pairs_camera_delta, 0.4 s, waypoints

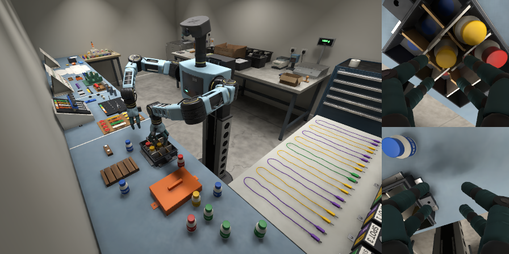R -355 -16 1136, 3 81 59, -27 -56 78, 42, tips 19 -29 131, 19 29 131, -19 29 131, -19 -28 131. L -187 84 1059, 3 82 57, -99 -5 12, 46, tips 19 32 131, 19 -30 131, -19 -24 132, -19 25 131. Base. Camera 768, -3 -82 -57

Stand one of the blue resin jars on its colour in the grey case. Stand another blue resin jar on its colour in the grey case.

R: position x=-19 y=+73 z=-65 rotation rx=-0.3 ry=+17.3 rz=+13.0 grip=+1 thumb thumb_x=+0 thumb_y=+0 thumb_z=+0 index index_x=+0 index_y=+0 index_z=+0 middle middle_x=+0 middle_y=+0 middle_z=+0 ring ring_x=+0 ring_y=-1 ring_z=+0 | L: position x=+42 y=-4 z=-53 rotation rx=+0.4 ry=+7.4 rz=+4.6 grip=-4 thumb thumb_x=+0 thumb_y=-3 thumb_z=+0 index index_x=+0 index_y=+1 index_z=+0 middle middle_x=+0 middle_y=-5 middle_z=+0 ring ring_x=+0 ring_y=+4 ring_z=+0 | base forward=+0 left=+0 turn_left=+0.0
